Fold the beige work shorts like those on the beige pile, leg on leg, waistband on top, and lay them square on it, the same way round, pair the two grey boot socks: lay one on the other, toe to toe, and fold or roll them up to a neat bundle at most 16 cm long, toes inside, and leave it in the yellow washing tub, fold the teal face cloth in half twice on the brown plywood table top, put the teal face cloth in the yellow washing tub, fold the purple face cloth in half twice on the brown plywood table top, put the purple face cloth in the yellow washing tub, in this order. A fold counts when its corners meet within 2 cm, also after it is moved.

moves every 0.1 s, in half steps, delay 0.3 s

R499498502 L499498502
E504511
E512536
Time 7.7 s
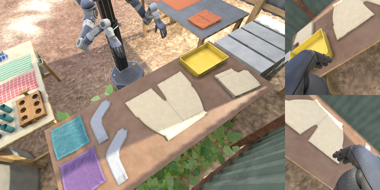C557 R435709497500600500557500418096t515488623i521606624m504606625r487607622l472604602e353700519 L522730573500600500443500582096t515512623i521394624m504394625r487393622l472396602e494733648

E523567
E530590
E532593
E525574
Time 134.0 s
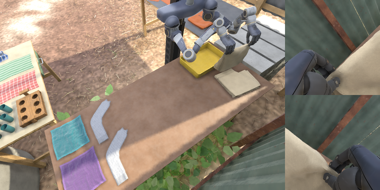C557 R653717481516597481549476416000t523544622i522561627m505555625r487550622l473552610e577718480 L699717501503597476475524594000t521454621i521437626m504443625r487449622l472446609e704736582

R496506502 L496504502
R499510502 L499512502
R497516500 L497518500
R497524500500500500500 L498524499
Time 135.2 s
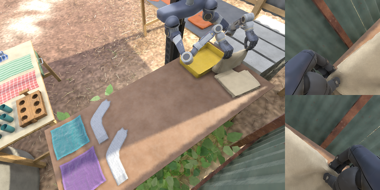C557 R654731480515597483550478416000t523544622i522561627m505555625r487550622l473552610e572727481 L701731498502597478475522594000t521454621i521437626m504443625r487449622l472446609e699745586

R508526473502500501500 L508526473502500501500
R509524472 L509524472
R510522470503500500500 L512522469503500500500
R510522467503500500500e493502500 L512522469e503490487
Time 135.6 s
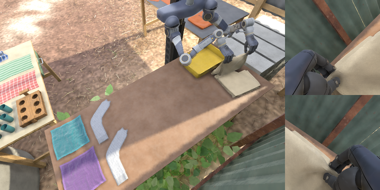C557 R656737475514598484550479416000t523544622i522561627m505555625r487550622l473552610e570730481 L702737494502598479475521595000t521454621i521437626m504443625r487449622l472446609e698747585

R510522467 L512520469
R512520469502500501500 L512520469502500501500
R512520469 L512520469
R512520469501500498500 L512520469
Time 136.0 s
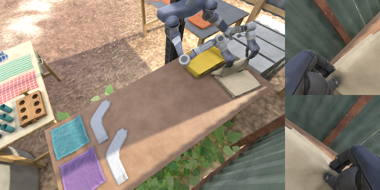C557 R659744467513598486550481416000t523543622i522560627m505555625r487550622l473552610e569732481 L705744486501598481475519595000t521454621i521437626m504443625r487449622l472446609e697746582

R512522469 L512520469
R512520469 L510520470500500500500
R510520470500500500500 L510518470
R510520470 L512518469
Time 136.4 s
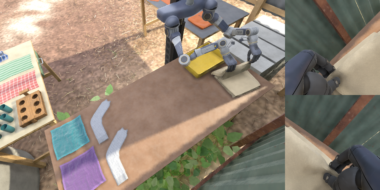C557 R662748461512598487550483415000t523543622i522560627m505555625r487550622l473552610e569732482 L708748480500598482475517595000t521454621i521437626m504443625r487449622l472446609e697746578

R512520469 L512520469500500500500
R512520469500500500500e507494500 L512520469
R512520469e508492499 L512520469
R512520469501500498500 L512520469
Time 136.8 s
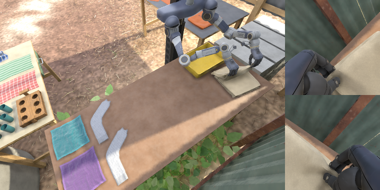C557 R665754453512598488550483415000t523543622i522560627m505555625r487550622l473552610e570733483 L711754472500598483475517595000t521454621i521437626m504443625r487449622l472446609e696744573

R510520470 L510520470500500500500
R510520470 L510520470
R510522470 L510520470
R512522469 L512520469
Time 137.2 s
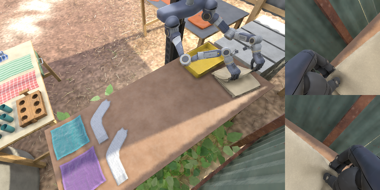C557 R668758447512599489551484415000t523543622i522560627m505555625r487550622l473552610e572732483 L714758465500599483475516596000t521454621i521437626m504443625r487449622l472446609e695743569

R512522469 L512522471
R510522470 L510522470
R510522470 L510522470
R510520470 L510522470
